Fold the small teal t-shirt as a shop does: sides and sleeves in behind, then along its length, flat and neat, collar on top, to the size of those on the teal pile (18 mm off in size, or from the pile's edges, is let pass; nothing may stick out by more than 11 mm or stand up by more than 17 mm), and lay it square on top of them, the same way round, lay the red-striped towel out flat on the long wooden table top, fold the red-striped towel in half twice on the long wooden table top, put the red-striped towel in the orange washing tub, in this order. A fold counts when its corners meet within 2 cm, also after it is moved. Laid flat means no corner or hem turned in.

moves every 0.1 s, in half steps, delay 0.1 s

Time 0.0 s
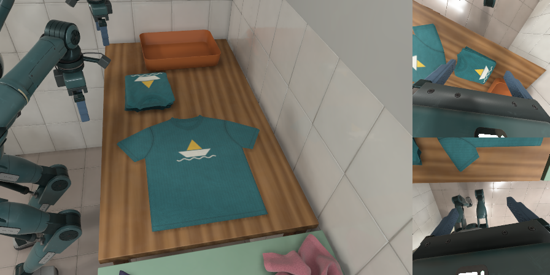C545 R426651428500600499540500408110e404611358 L420645522501600500460500592110e347605536

hold
B502498499
B507494496
B513488491
B520481487
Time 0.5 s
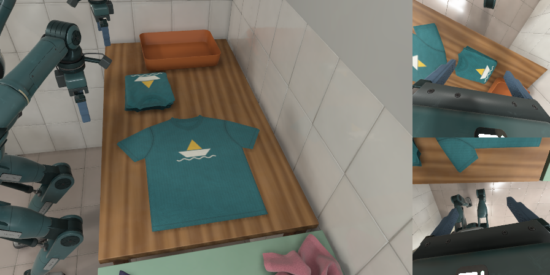C545 R428651426500600499539499408110e405611357 L422645521501600500461500592110e349605535

B526476483
B531471480
B535467478
B537464476
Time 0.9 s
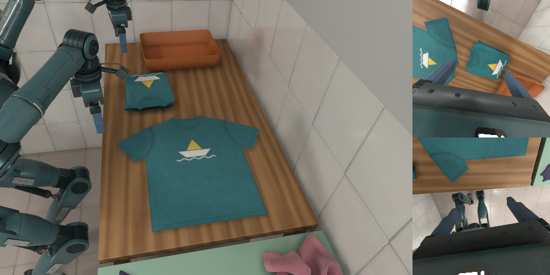C545 R442651416500600499534499406110e414611348 L441645510501600500466500594110e367605529

B538463475
B539463474
B539464475
B536466477
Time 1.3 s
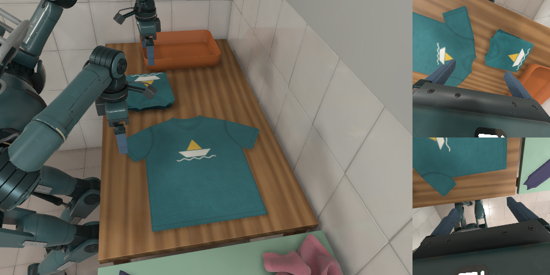C545 R461651398500600500527500404110e428611334 L467645493501600500473500596110e394605517

B533469478
B529473481
B524478484
B518483489
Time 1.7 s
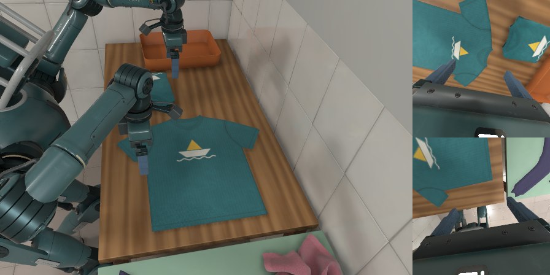C545 R475651384500600500521500402110e439611320 L488645477501600500479500598110e417605506

B511489493
hold
hold
hold
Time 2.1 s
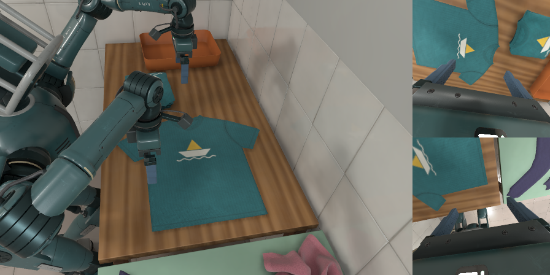C545 R480651379500600500519500402110e443611315 L494645472501600500481500598110e426605501

hold
hold
hold
hold
R511510502500508500497 L505510503500492500497
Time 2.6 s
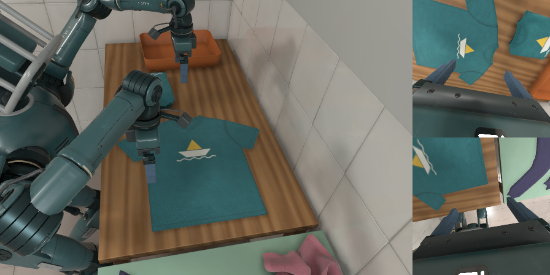C545 R479651379500600500519500402110e443611315 L493645473501600500481500598110e425605501

R523520503500516500494 L512522507500486500494
R534528504500520500500 L517532510500480500500
R536530504500522500496 L517534512500478500496
R540532505500524500500 L520536514500474500500
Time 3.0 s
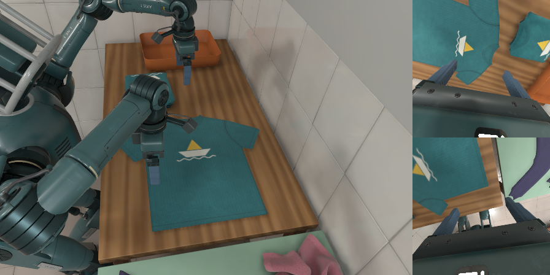C545 R483654380500600500510500401104e445611316 L495649474501600500472500596104e426606502

R543536506500528500495 L522538513500472500495
R547540505500530500500e519502518 L524544515500470500500e521526511
R551542506500532500495e523508519 L524546515500470500495e524532515
R553544506500534498500e529514520 L526550516500468500500e524532513
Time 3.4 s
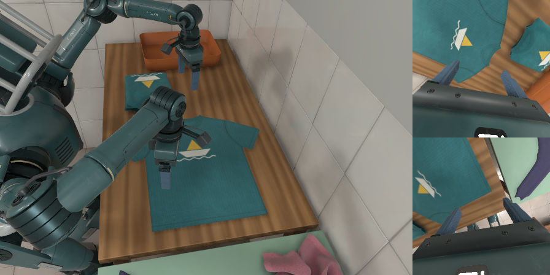C545 R492662381499600500491499400095e449612320 L500657476501600500454500589095e430610503

R555546506500534500494e535520518 L529550518500466500494e526534512
R557546507502536500500e534520521 L529552518500464500500e525534509
R558548509502538500494e536526522 L529554520500462500494e524534507
R560550508500538498500e537526526 L529556518502462500500e523532503
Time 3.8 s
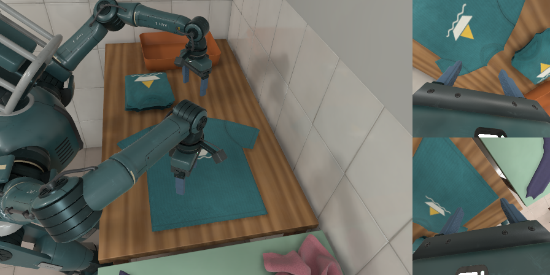C545 R504671382499600500466500406084e456616324 L506668480500600500433500574084e435617505

R562550508500538498494e537528528 L531556517502462500494e525534502
R561550506500538498500e536528531 L531556519500462500500
R560550508500538500494 L531556519500462500494
R560550508500538500500e536540531 L529556520500462500500
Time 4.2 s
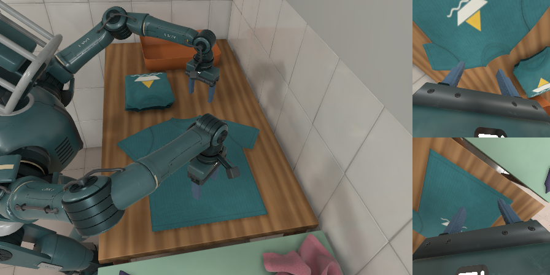C545 R516682384500600500441499419072e464622330 L512679484500600500415500552072e440624505

R559550507500538500495e536542529 L529556518500462500495e521540495
R557550505501538498500 L529554518500464500500e523550501
R555546507501536498495 L528552516502466500495e521546495
R553544508500534500500 L526548516501466498500
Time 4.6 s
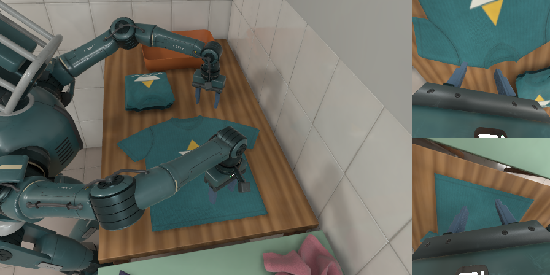C545 R529693385499600500421499439061e471630337 L519691488500600500404500527061e446633504

R551542506500532500496 L526546516500468498496
R547540505500530498500 L523544517500470500500
R545536506500528498497 L522542513500472500497
R540534505500526498500 L521536511500474500500
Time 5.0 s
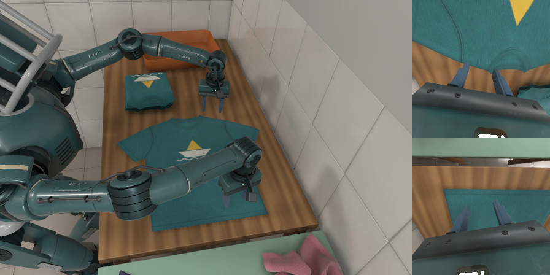C545 R539702386499600500408499460052e477637346 L524701492500600500400500503052e450641502

R538532505500524500497 L519534512500476500497
R534528504500520500500 L517530510502480500500
R528522504500516500500 L514526509502484500500
R515512503500510498500 L507516504500490500500
